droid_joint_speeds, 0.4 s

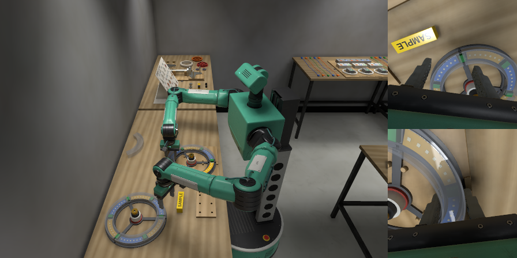R joints 89 24 -93 105 -92 89 3, 526 -39 59, -1 -4 -100, 98 -20 0, 41. L joints 114 56 -116 103 -79 81 1, 578 338 128, 0 0 -100, 66 75 0, 73. Torso joints 590. Base. Camera 577 1145 1104, -13 -80 -58, -99 17 -1

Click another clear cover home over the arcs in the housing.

[-0.03, -0.03, -0.02, -0.03, -0.02, 0.00, -0.03, 0.71, 0.00, 0.00, 0.00, 0.00, 0.00, 0.00, 0.00, 0.34, 0.000, 0.000, 0.000, 0.000]
